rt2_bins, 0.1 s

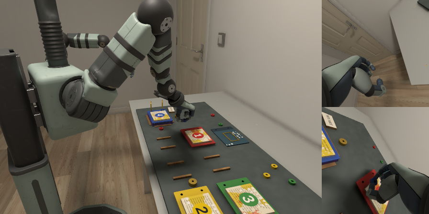R 459 -203 70, 0 0 -100, 99 -14 0, 7, tips 15 25 90, 15 51 91, 5 38 52, -9 36 47. L 502 372 135, 0 0 -100, -99 -17 0, 17, tips 14 -19 90, 14 -60 91, 6 -36 63, -8 -34 56. Base. Camera -79 -769 469, 54 74 -39, 80 -60 -2

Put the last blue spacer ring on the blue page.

0 127 146 130 126 128 129 255 128 128 128 128 128 128 128 128 128 128 128 128 128 128 128 128 128 128 199 128 128 128 128 128 128 128 128 128 128 128 128 128 128 128
